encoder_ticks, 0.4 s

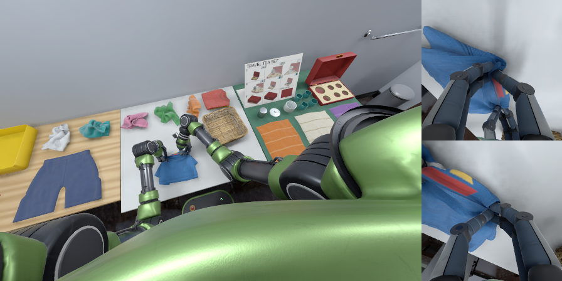R joints -24 18 69 46 -104 81, 449 46 806, -17 5 -98, 62 -77 -15, 0, tips 0 -5 146, 12 6 147, -12 3 147. L joints -1 -6 102 15 -67 167, 450 174 807, -17 -10 -98, 95 -27 -14, 0, tips 0 6 145, 12 -5 147, -12 -5 147. Torso joints 673. Base. Camera 92 -16 1658, 42 -12 -90, -27 -96 0
1775,2256,2830,2576,869,2971,0,0,-5,146,12,6,147,-12,3,147,2036,1975,3213,2220,1289,3943,0,0,6,145,12,-5,147,-12,-5,147,673,0,0,2048

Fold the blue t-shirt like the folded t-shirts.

1775,2255,2833,2575,868,2972,5,0,-17,144,12,17,145,-12,17,146,2037,1975,3213,2221,1290,3942,5,0,17,144,12,-17,146,-12,-16,145,673,0,0,2048
